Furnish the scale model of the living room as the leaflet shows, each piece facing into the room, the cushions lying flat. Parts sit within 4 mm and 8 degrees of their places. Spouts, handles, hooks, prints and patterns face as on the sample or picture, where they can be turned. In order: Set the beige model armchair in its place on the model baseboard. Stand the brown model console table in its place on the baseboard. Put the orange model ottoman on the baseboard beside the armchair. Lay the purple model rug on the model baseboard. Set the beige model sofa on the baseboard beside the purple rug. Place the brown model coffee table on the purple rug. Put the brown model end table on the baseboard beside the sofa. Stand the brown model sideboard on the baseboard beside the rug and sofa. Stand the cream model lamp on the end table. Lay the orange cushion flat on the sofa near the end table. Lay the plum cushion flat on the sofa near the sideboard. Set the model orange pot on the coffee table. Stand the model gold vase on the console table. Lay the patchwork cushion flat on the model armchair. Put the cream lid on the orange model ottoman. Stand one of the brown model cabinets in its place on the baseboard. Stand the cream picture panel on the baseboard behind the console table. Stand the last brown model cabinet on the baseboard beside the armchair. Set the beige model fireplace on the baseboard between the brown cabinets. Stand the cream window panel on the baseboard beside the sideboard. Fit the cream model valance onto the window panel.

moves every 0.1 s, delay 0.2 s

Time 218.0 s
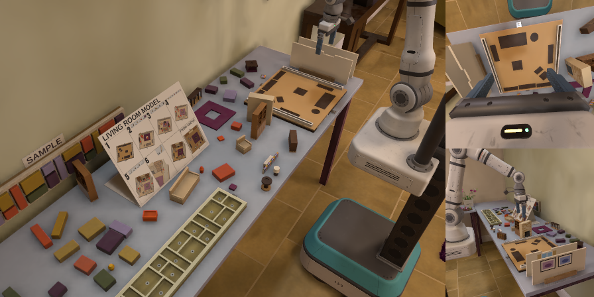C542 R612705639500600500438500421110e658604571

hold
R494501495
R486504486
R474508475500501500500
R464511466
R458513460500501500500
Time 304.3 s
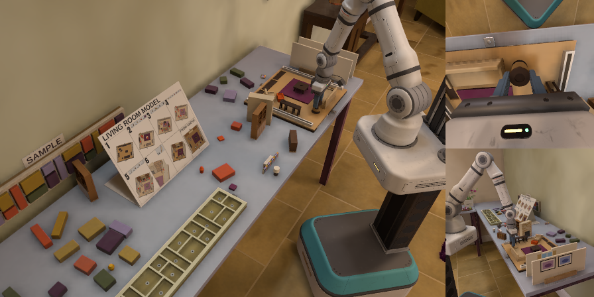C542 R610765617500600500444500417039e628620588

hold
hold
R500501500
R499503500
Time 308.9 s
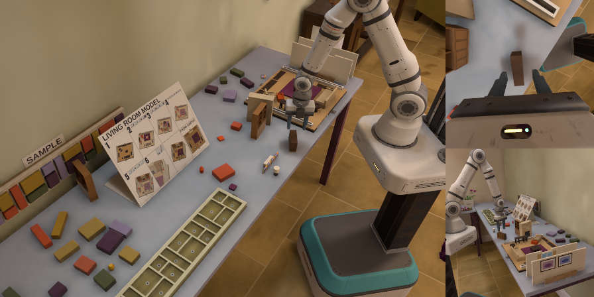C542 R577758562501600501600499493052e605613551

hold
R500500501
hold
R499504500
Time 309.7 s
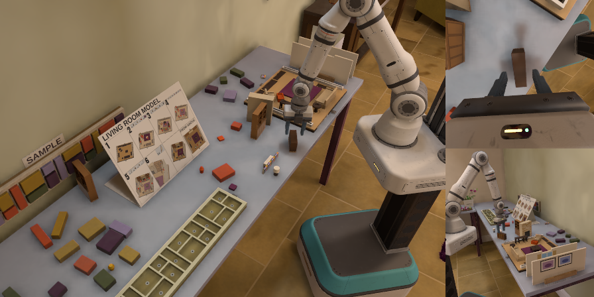C542 R576762561500600500600500493052e601616552

R500516500
R501509500
hold
hold
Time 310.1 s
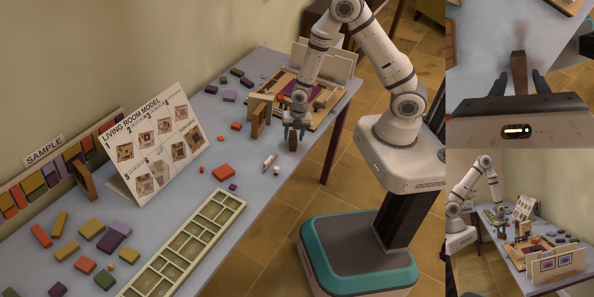C542 R576770561500600500600500493052e596621554

R500500500500500500472
hold
hold
hold
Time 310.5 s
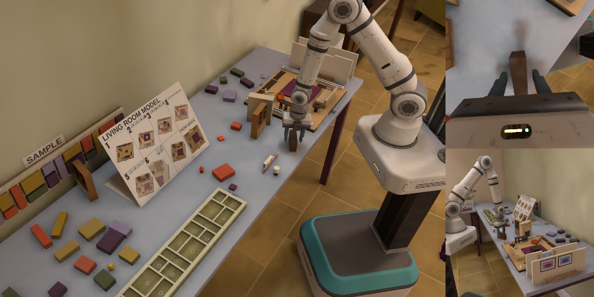C542 R576770561500600500600500493048e596621554

hold
hold
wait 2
R501488502
R503475506500501500500
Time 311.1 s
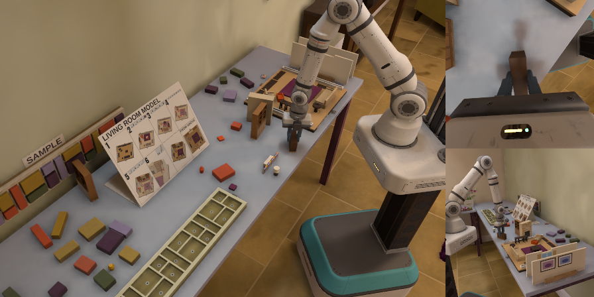C542 R576770561500600500600500493027e596621554

R510467519500507500500
R517466533500514500500
R523472546500521500500
R527479553500525500500
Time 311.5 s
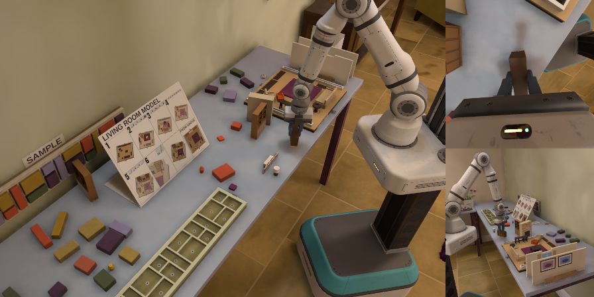C542 R578762564500600500599500490027e604615554

R529487556500528499500
R529490558501531499500
R529493557501533499500
R529494555501533499500
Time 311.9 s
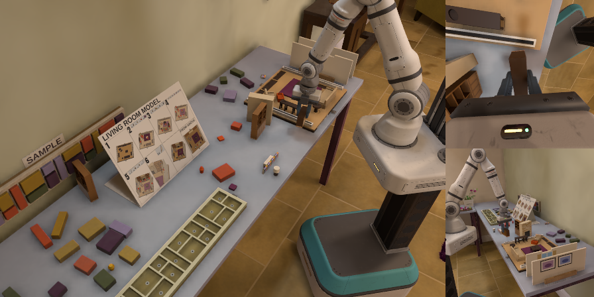C542 R588753584499600499591500458027e618609563

R528495554500533499500
R527495554500534500500
R527495554501534500500
R527495553501533499500
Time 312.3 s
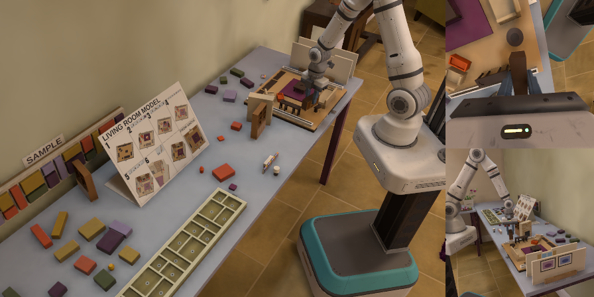C542 R601750610500600499557499418027e629610576

R527495553500533499500
R528495554500534499500
R529496556501533500500
R529499557501532500500
